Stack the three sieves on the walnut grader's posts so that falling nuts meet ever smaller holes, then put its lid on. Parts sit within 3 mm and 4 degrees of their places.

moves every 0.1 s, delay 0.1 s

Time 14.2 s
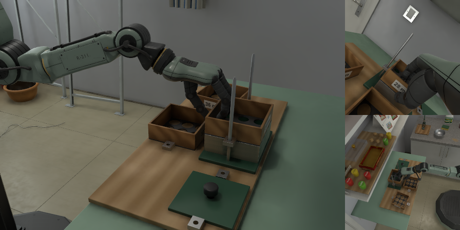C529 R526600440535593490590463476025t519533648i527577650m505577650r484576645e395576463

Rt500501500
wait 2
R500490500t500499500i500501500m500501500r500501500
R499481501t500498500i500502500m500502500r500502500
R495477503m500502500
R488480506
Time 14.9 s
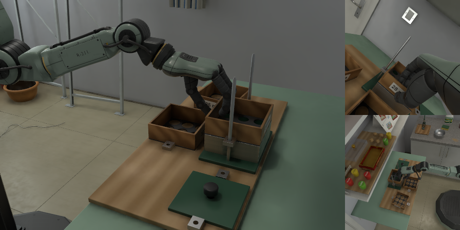C529 R526596441535593490590463476026t519534649i527579650m505578650r484579645e395575463

R476492511500501501500
R465505516501502502500
R458513520501502502500
R456515521
R457517521500501502500
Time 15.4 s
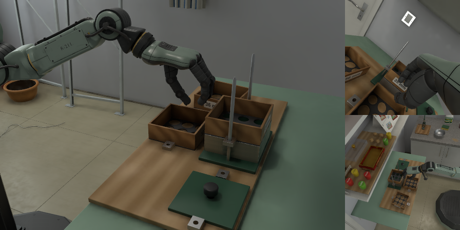C529 R511594448534594490590465473028t519533649i527580650m505580650r484580645e383578466

R460517520501502502500r500501500
R469514515
R479510510
R489506506500500501500
hold
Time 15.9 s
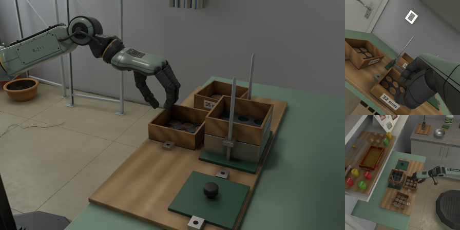C529 R492601457532594490590466471028t519533649i527580650m505580650r484581645e362579468

R500501500
hold
R500501500
R500508500
R500515500i500499500r500499500
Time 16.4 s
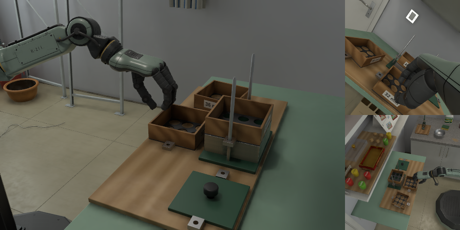C529 R491602457531594490590467471028t519533649i527580650m505580650r484581645e362579468

R500520500t500501500m500499500r500498500
R500522500i500498500r500499500
R500521500t500503500r500498500
R500517500t501507499i500496499m500498500
R500509500t500501500i500499500m500499500
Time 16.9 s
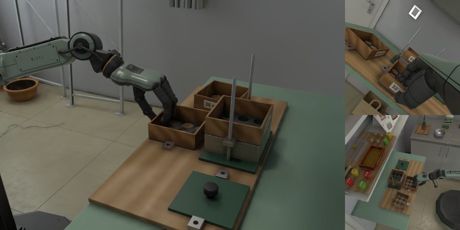C529 R491612457531594490590467471025t519534649i527578650m505579650r484579645e360579468

Ri500501500
hold
Rt500500501i500498500m500499500r500499500
Rt500504500i500495500m500495500r500496500
Rt500505500r500496500
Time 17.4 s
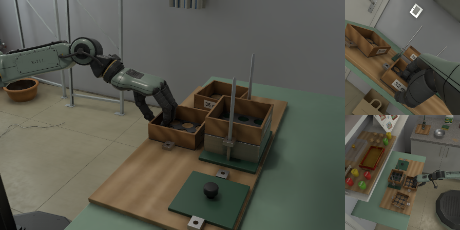C529 R491614457531594490590467471022t520536649i527576650m505577650r484578645e359579468

Rt500506500i500495500m500495500r500496500
Ri500495500m500495500r500496500
Rt500505500i500495500m500495500r500496500
Rt500505500i500495500m500495500r500495500
Rt500505500i500495500m500495500r500495500
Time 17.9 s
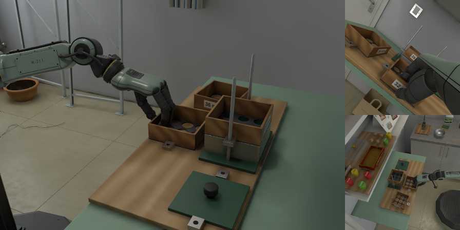C529 R491614457531594490590467471006t520543649i527568650m505568650r484571645e359579468

Rt500500499i500499500m500495500r500495500
Rt500505499i500497499m500499500r500495500
Rt501513496i499492497m500499499r500494500
Rt502520493i499488495m500497497
Rt502522492i499487495m500495497r500497499
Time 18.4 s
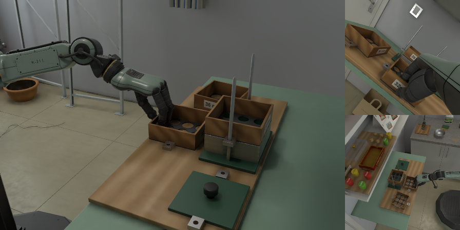C529 R491614457531594490590467471001t520545649i527567650m505565650r484563646e359579468

Ri499487495r501496498
hold
Ri500486495
Ri500486495
R500498500
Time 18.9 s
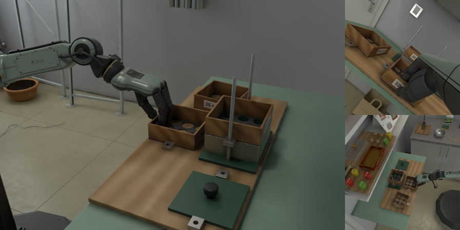C529 R491615457531594490590467471000t520546649i528567650m505564649r484562646e359579468

R500490500500500498500
R499479500499499497500
R499465500498498496500
R499453500498498496500
R499447500499498497500
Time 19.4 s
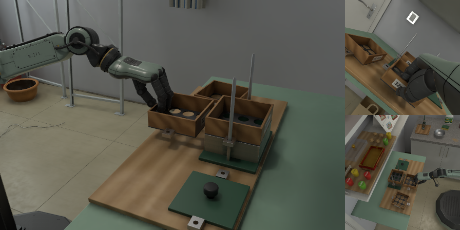C529 R491603457536593489589463473000t520546649i528567651m505564649r484562646e359579468

R500446500
R502446499
R504446498
R510447495500499500500
R517450492
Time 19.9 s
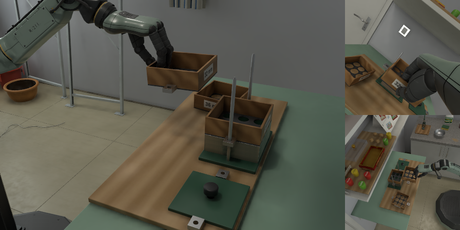C529 R492573457537592489589461475000t520546649i528567651m505564649r484562645e369579468

R527457488
R535464483
R542475480
R545484478
R543493479499499499500
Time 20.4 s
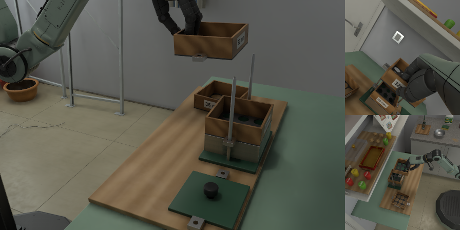C529 R510555448537592490589462475000t520546649i528567651m505564649r484562645e398575465

R539498482
R526505487
R513509494
R505507498
Rt500520492m501497498
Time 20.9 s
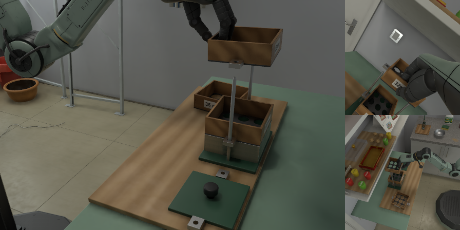C529 R526556441537592490589462477000t520546649i527567651m505564649r484562645e411569461

R499500500
hold
hold
R500500500501501501500
R500500499501501502500
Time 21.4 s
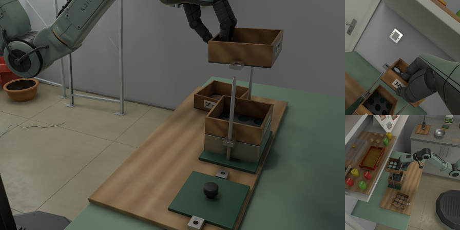C529 R526557441537592489589461476000t520546649i527567651m506565649r484562645e411570461

R500501499501501503500
R500502499501501503500
R500505500
R500509500
R499511500
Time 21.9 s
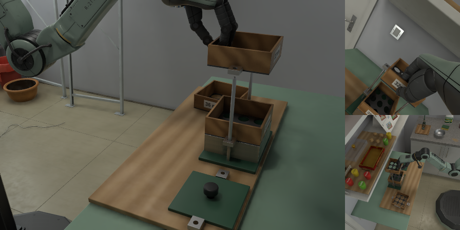C529 R526559440533594491590466474000t520546649i527567651m506565649r484562645e413569460

R499511500
R500512500
R500511500
R500506500
R499501501
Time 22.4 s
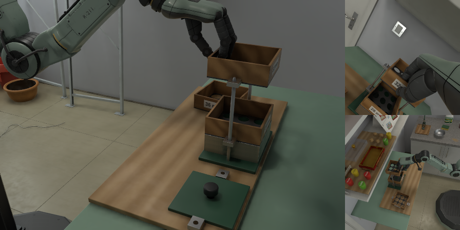C529 R526565440533594491590466474000t520546649i527567651m506565649r484562645e409570461

Rt500520493i499485494m500497499
hold
R500501500
R500508500
R500516499
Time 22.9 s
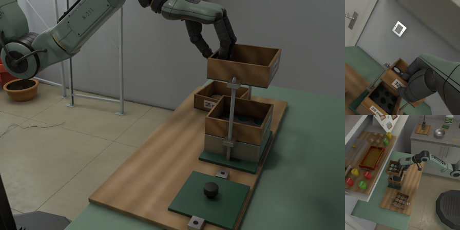C529 R526566440533594491590466474000t520546649i527566650m505565649r484562645e408571461

R500526499
R500532500
R499535500
R499533500
R499526500
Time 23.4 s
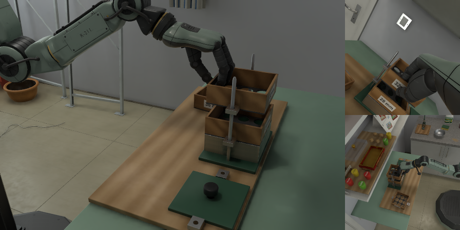C529 R526582440532594491591466474000t520546649i527566650m505565649r484562645e402573462

R500516500
R500508500
hold
hold
R500500500500500500500t500515495i499489496m500498500
Rt500505499i500496499m500499500r500499499
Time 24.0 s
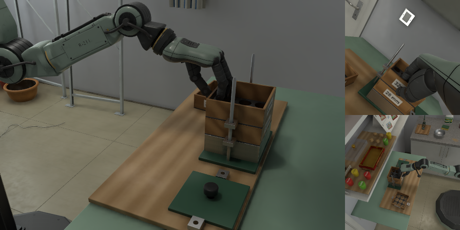C529 R526589440533594491590466474000t520546649i527566650m505565649r484562645e399574463

Rt500499500i500501500m500501500r500501500
hold
Ri500501500r500501500
Rt500499500m500501500r500501500
Rt500497500i500503500m500503500r500503500
Rt500494499i500507499m500507500r500508500
Rt500491499i500509499m500510500r500513500
Rm500508500
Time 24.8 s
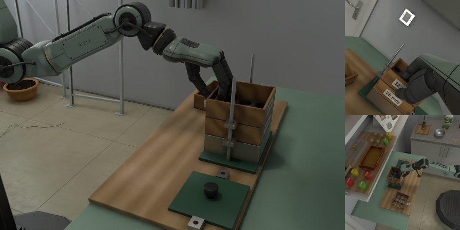C529 R526589440533594491590466474010t520541649i527571650m505569650r484567645e399574463

Ri500503500m500505500r500507500
hold
hold
hold
hold
R500490500i500501500m500501500r500501500
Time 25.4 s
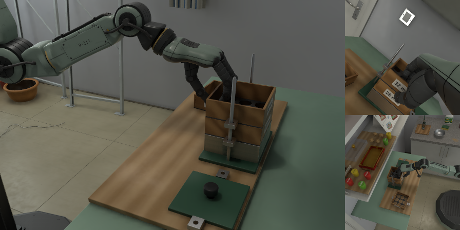C529 R526589440533594491590466474025t520534648i527578650m505578650r484579645e399574463

R500480501t500498500i500502500m500502500r500502500
R500474506500496501500
R500473512499491502500t500499500
R500479516499487502500
R500489519499485502500i500499500m500499500r500499500
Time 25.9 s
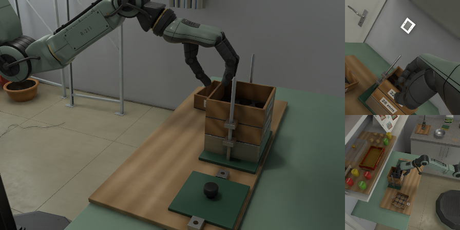C529 R526577444532594493593467483028t520533648i527580650m505580650r484581646e403573462

R501495519499484503500t500502500
R501497519499484503500t500506499i500496499
R501499519500484503500t500501500i500499500
R501501519500483503500t500502500i500498500m500499500r500499500
R501502518499483503500t500498501i500501500
